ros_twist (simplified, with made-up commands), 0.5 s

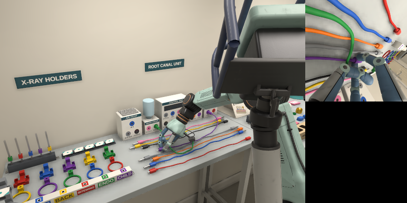R 493 168 13, 6 60 -80, 8 79 61, 19, tips 0 28 102, 13 2 145, -12 2 145. Base. Camera -197 583 553, 83 -44 -36, -47 -88 -2

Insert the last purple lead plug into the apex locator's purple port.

twist: {linear: {x: -0.020, y: -0.006, z: 0.047}, angular: {x: 0.00, y: 0.00, z: 0.00}}
gripper: {position: 0.004}
thumb: {thumb_x: 0.000, thumb_y: 0.000, thumb_z: -0.002}
index: {index_x: 0.000, index_y: 0.000, index_z: 0.000}
middle: {middle_x: 0.000, middle_y: 0.000, middle_z: 0.000}
cmd_vel: {linear: {x: 0.000, y: 0.000}, angular: {z: 0.000}}
